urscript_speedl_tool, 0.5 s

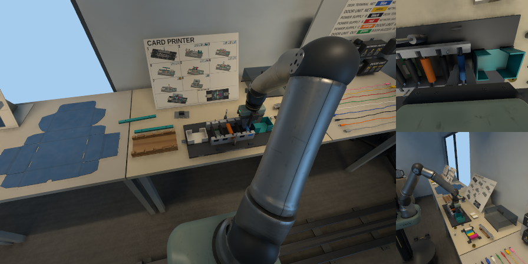R 239 616 553, 0 100 0, 98 0 20, 15. Base. Head -11 50. Camera 671, 0 77 64, 100 0 0

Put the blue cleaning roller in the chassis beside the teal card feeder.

speedl(in_tool([0.000, 0.000, 0.004, 0.00, 0.00, -0.02]), a=5)
rq_move(187)
set_base([0.000, 0.000, 0.000])
set_head([0.00, 0.00])
